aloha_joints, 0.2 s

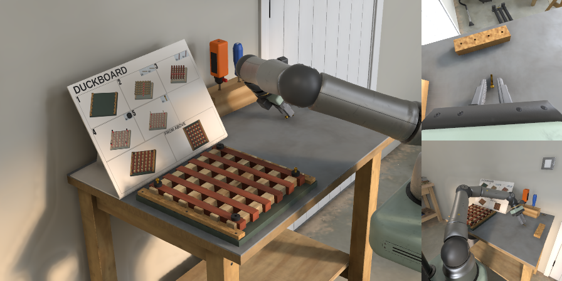R joints -47 66 -74 94 26 61 80, 567 -101 26, -14 -61 -78, -97 23 0, 22. Torso joints 412. Base. Camera -463 1446 897, 58 -67 -46, -77 -64 -4
[-0.819, 1.154, -1.283, 1.632, 0.450, 1.057, 1.396, 0.20, 0.412, 0.000, 0.000, 0.000]

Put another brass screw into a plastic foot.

[-0.815, 1.158, -1.270, 1.638, 0.457, 1.039, 1.390, 0.20, 0.412, 0.000, 0.000, 0.000]
